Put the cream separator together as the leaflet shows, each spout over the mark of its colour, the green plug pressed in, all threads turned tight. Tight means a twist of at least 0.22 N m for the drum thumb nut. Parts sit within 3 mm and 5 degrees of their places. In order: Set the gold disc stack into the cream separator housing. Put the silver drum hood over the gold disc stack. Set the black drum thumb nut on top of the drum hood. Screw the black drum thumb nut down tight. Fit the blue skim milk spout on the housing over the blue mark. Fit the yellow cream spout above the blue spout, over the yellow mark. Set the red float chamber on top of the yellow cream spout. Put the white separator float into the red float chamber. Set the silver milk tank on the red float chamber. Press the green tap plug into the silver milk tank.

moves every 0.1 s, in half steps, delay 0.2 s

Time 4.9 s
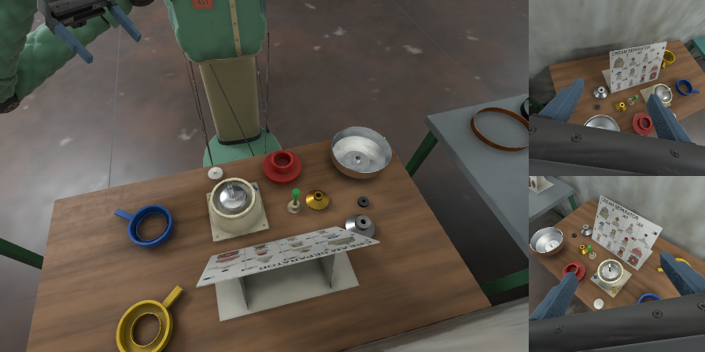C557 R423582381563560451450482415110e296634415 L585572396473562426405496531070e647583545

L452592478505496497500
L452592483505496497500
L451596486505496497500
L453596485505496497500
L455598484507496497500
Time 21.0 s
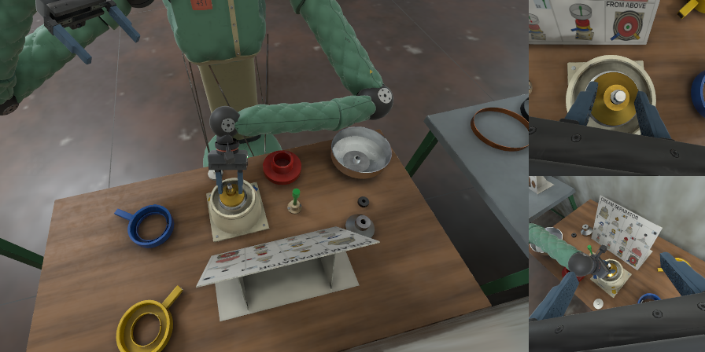C557 R422582380563560451450482415110e296633415 L467689356498583444400500503050e585665428

R495514494504500503460 L500480513
R486536480505498506460 L501462526e505484491
R476558469509498509460 L506448532500502500500
R470576461514498511460 L515440533
R465588455518496514468 L539446521500504500500
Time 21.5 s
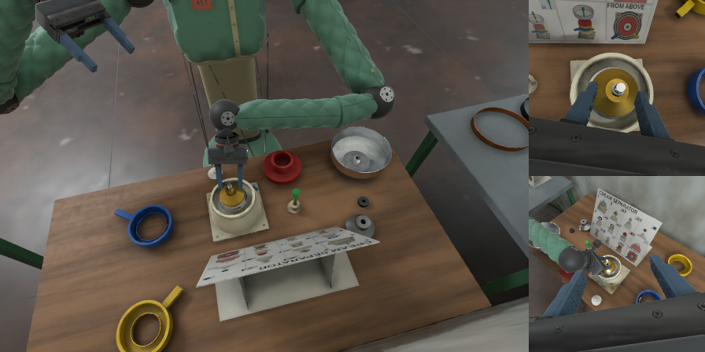C557 R419590376561564454452484414066e293636420 L468683361498583444400500504050e587662427

R465592455519496517500 L564458505500504500530
R466594456520496519500 L585474488500506500500
R467594458520496519500 L598488478500506500500
R465594459519496517500 L602500472500506500500
R464596457518496518500 L602508472500508500500
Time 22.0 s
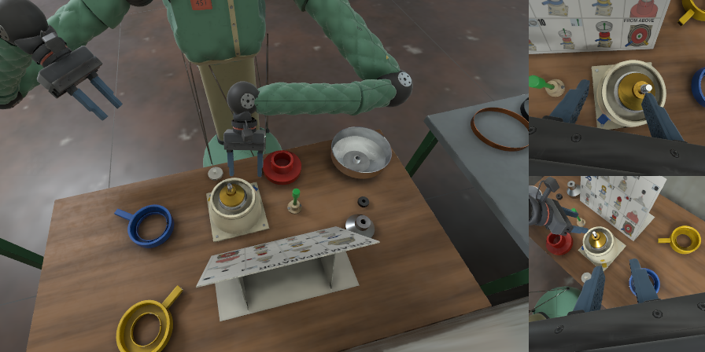C557 R409616363552580470457493410034e288640429 L486674361496583444400500508080e603654436

R466594461515496517500 L597512472500508500500e567472561
R467596463513498514500e511528504 L602516472498508501500e562470561
R469592462506500508500 L599520475498508501500e556476562
R470594461502500504500 L600524477500508500500e549480561
R473592462 L599526480500508500500e539480555
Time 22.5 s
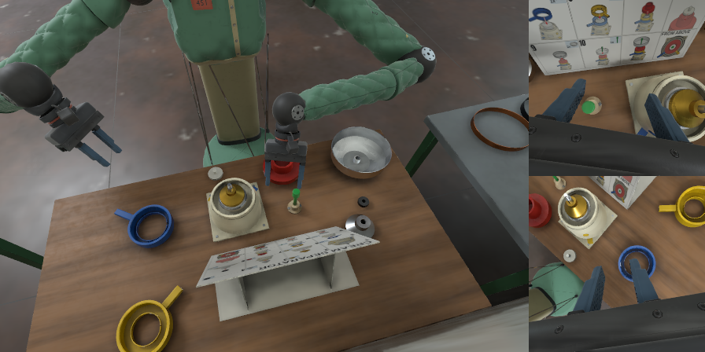C557 R400644351542589482461500408034e287644434 L513678352491583445401500516080e621646455

R473596462 L600528482498508501500e537480555
R474600464 L602530482498508501500e535480554
R477598465 L601530483500508500500e529482548
R477598465 L599532489500508500500e526484545
R477598466 L598534491498506501500e522484543
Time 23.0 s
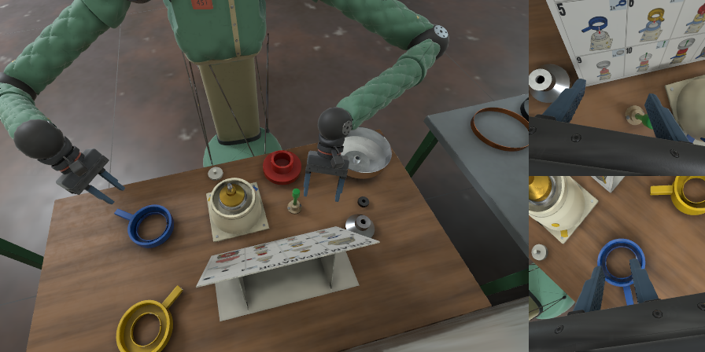C557 R393671340541589483461500408034e287651440 L541687347487583445403500523080e632640471

R479602470 L601538494498506501500
R482598471 L596538497500506500500
R484594475 L584536500500506500500
R490582478 L569532501
R498558487 L541526498
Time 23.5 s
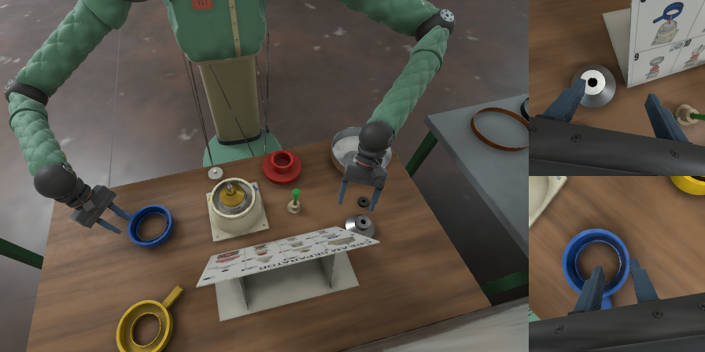C557 R387699331541589483461500408034e290660443 L566697345483582446404500529080e638635484

R504538494 L517520494
R503516496 L503512496
L500502500
hold
L499496503500502500500
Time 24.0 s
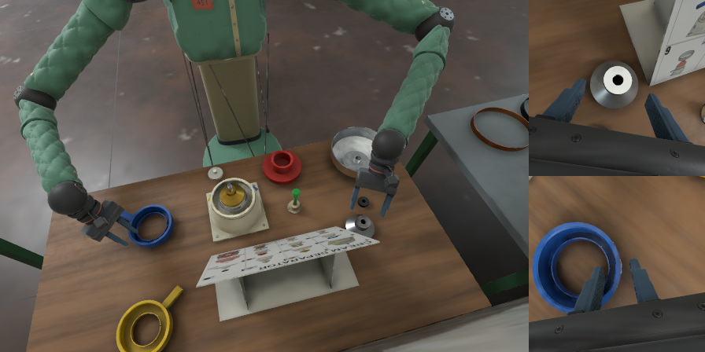C557 R387709329541589482461500408034e293664443 L572703344483582446405500530080e639636485

hold
hold
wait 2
R500496504 L498496501
R500494504
hold
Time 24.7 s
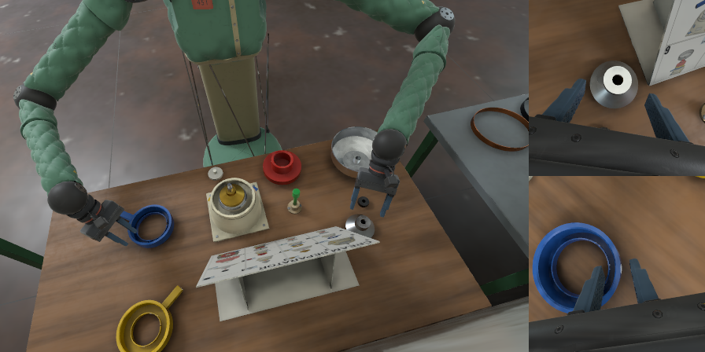C557 R387709329541589482461500408034e293664443 L572702344482583446405500530080e638636485

hold
hold
L497510495
L493524486
L492536479
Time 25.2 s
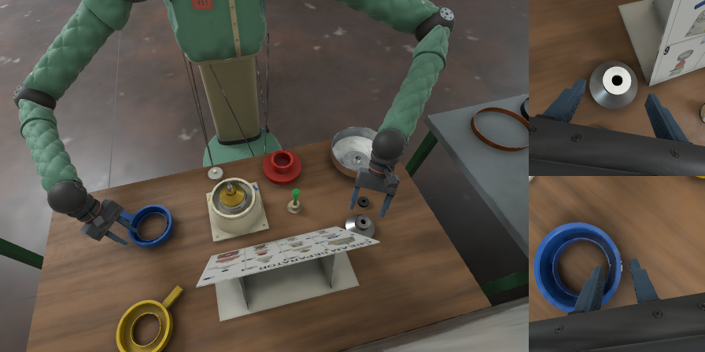C557 R387708329541589482461500408034e292663443 L572703343482582446405500531080e638637484

L492536477e481522465
L493530481
L494520487
L497508495
L500500500
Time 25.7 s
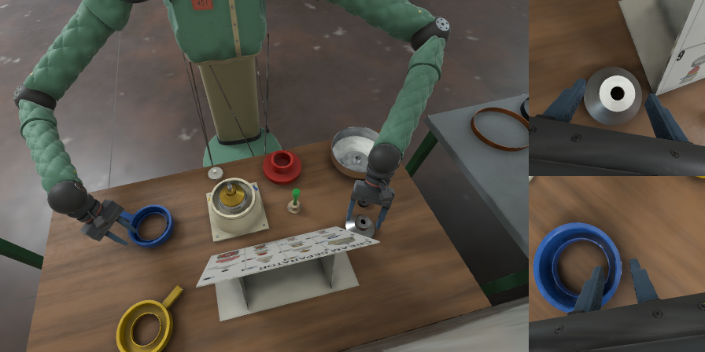C557 R387708329541589482461500408034e292664443 L570712338482583446405499531080e635641479

hold
L499498503499500498460
L499496503499500498460
L501496502500500500460
L501498502500500500460
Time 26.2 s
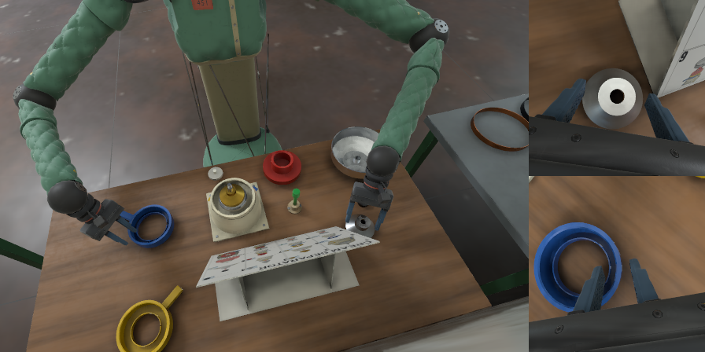C557 R387708329541589482461500408034e292664443 L569713338483583446405500531064e634642478

L501498502500500500460
L499498503498500501490
L500498500500498500490
L500498500500500500490
hold
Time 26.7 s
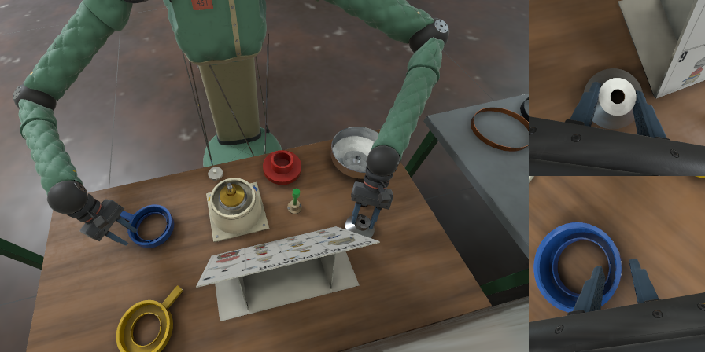C557 R387708329541589482461500408034e292664443 L570713337483583446405500530043e634642478

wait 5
L502498504
hold
L501498502
hold
hold
